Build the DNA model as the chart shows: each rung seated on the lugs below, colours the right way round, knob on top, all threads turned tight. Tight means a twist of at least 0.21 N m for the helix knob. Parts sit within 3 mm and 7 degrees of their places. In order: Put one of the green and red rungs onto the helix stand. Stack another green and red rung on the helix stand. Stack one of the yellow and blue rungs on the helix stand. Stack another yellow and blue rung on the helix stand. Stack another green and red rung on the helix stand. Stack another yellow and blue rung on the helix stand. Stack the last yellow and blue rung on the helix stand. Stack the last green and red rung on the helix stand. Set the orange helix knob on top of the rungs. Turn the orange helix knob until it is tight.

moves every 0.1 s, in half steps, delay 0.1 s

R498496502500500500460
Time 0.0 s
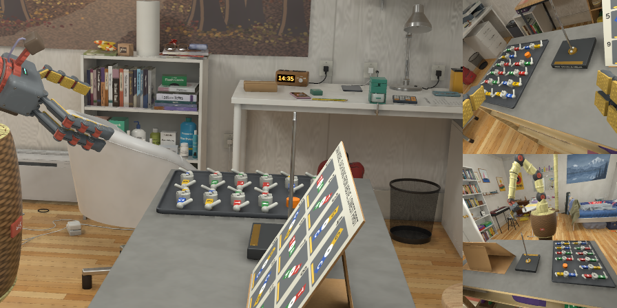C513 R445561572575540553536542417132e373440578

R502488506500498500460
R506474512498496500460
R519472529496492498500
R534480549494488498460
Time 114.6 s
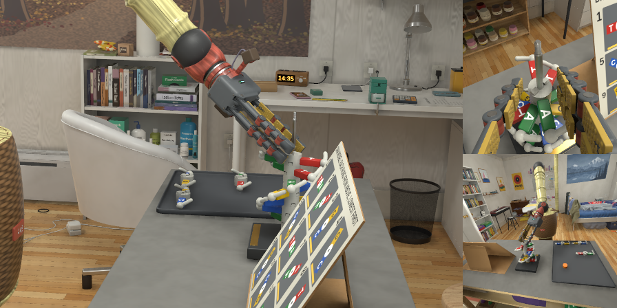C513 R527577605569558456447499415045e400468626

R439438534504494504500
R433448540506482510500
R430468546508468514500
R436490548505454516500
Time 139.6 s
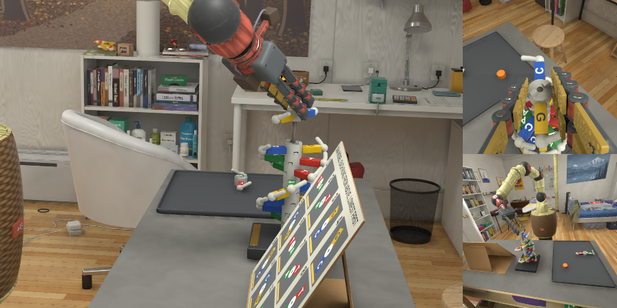C513 R530559601553558562576500435030e410467595

R498526502
R498530502
R498532500
R498528500
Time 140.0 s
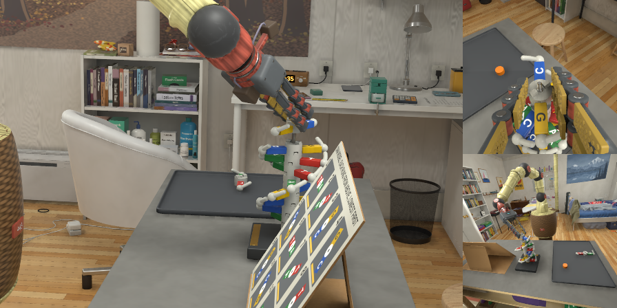C513 R530566601553558562576500435030e412470594

R498520502498500500514
R498508502
hold
hold
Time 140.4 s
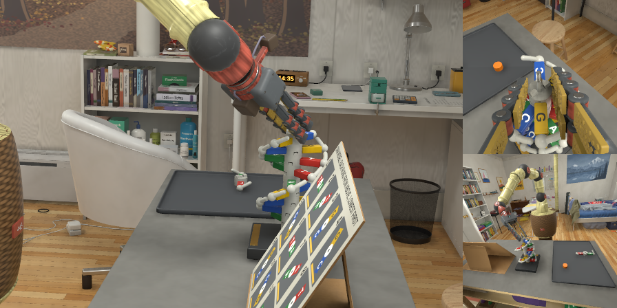C513 R530569601553558562576499435030e413472594

hold
hold
Re504514498
hold
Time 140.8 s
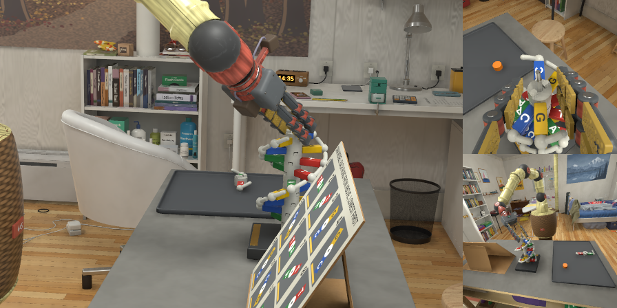C513 R530570601553558562576499435044e413472594

R496496500
hold
hold
hold
R488482490
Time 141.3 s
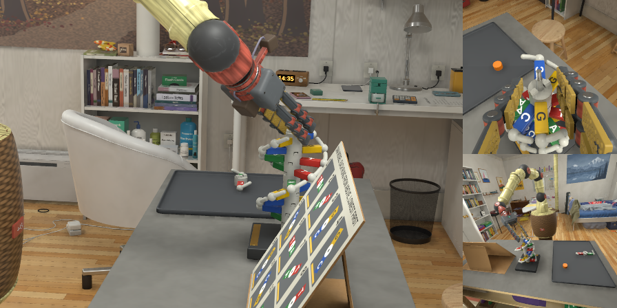C513 R530570601553558562576499435044e412472594

R479464479
R467446467
R457442465502498500500
R455446480502492500500
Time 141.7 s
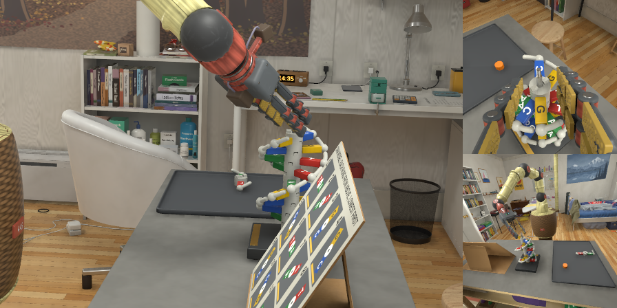C513 R526564597553558561576499435044e408468594

R452456506500486502500
R455468535500482502500
R458480559500480500500
R465498587500480500500
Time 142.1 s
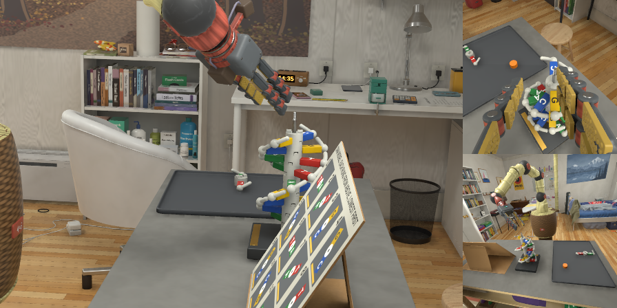C513 R515554598547558566582500442044e402462595

R474512607500480500500
R484524620500480500500
R490530622502480500500
R492534622502482500500
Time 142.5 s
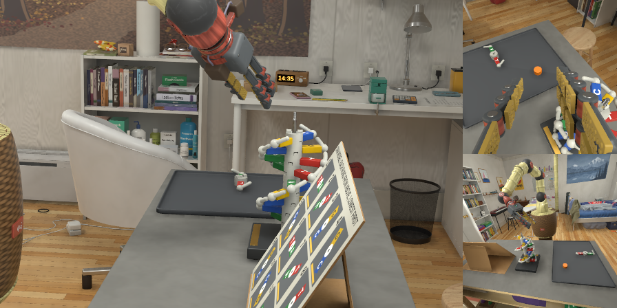C513 R511558621537558572589499455044e403462603

R494536622502484500500
R496538620500484500500
R494542618500484500500
R496548616502486500500
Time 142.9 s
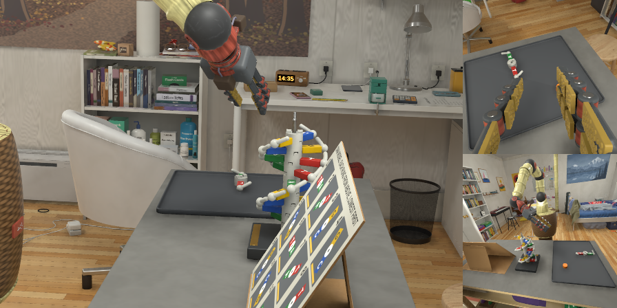C513 R511566646528558576594500466044e409465611

R496552614502486500500
R494556612500486500500
R494558610500486498500
R492564606502486498500
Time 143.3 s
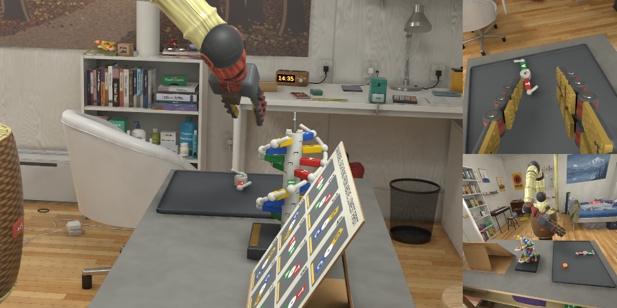C513 R511576668520558579597500475044e415470617

R495568602502486500500
R495574598502486500500
R495576592502486498500
R493574576500490498500
